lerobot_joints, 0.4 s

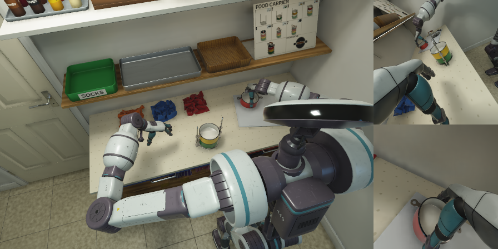R joints 67 52 -69 96 33 -64 66, 757 -313 854, -1 0 -100, 97 -25 -1, 119, tips 21 -17 151, 30 134 152, 6 127 155. L joints 30 68 -20 108 98 -71 -56, 542 388 951, 0 1 -100, -25 97 1, 119, tips 21 14 152, 30 -130 154, 6 -130 154. Torso joints 529. Base. Camera -160 389 2036, 56 -14 -81, -27 -96 -2
{"right_j1.pos": 67.0, "right_j2.pos": 52.1, "right_j3.pos": -69.2, "right_j4.pos": 96.3, "right_j5.pos": 32.9, "right_j6.pos": -64.1, "right_j7.pos": 66.1, "right_grip.pos": 100, "right_thumb_x.pos": 21.3, "right_thumb_y.pos": -17.5, "right_thumb_z.pos": 150.5, "right_index_x.pos": 30.2, "right_index_y.pos": 133.8, "right_index_z.pos": 152.0, "right_middle_x.pos": 5.9, "right_middle_y.pos": 127.4, "right_middle_z.pos": 154.7, "left_j1.pos": 30.3, "left_j2.pos": 68.2, "left_j3.pos": -20.2, "left_j4.pos": 107.7, "left_j5.pos": 98.4, "left_j6.pos": -70.5, "left_j7.pos": -56.1, "left_grip.pos": 100, "left_thumb_x.pos": 21.4, "left_thumb_y.pos": 13.5, "left_thumb_z.pos": 151.9, "left_index_x.pos": 29.9, "left_index_y.pos": -129.6, "left_index_z.pos": 153.6, "left_middle_x.pos": 5.8, "left_middle_y.pos": -130.1, "left_middle_z.pos": 154.5, "t1.pos": 529.4, "forward.pos": 0.0, "left.pos": 0.0, "turn_left.pos": 0.0}

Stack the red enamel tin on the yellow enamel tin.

{"right_j1.pos": 67.8, "right_j2.pos": 53.6, "right_j3.pos": -68.0, "right_j4.pos": 100.2, "right_j5.pos": 34.1, "right_j6.pos": -67.3, "right_j7.pos": 66.1, "right_grip.pos": 95, "right_thumb_x.pos": 22.0, "right_thumb_y.pos": 3.6, "right_thumb_z.pos": 155.6, "right_index_x.pos": 29.1, "right_index_y.pos": 117.4, "right_index_z.pos": 156.8, "right_middle_x.pos": 6.0, "right_middle_y.pos": 122.0, "right_middle_z.pos": 155.2, "left_j1.pos": 30.2, "left_j2.pos": 68.2, "left_j3.pos": -20.1, "left_j4.pos": 107.7, "left_j5.pos": 98.4, "left_j6.pos": -70.5, "left_j7.pos": -56.1, "left_grip.pos": 100, "left_thumb_x.pos": 21.4, "left_thumb_y.pos": 13.5, "left_thumb_z.pos": 151.9, "left_index_x.pos": 29.9, "left_index_y.pos": -129.5, "left_index_z.pos": 153.6, "left_middle_x.pos": 5.8, "left_middle_y.pos": -130.1, "left_middle_z.pos": 154.5, "t1.pos": 529.5, "forward.pos": 0.0, "left.pos": 0.0, "turn_left.pos": 0.0}
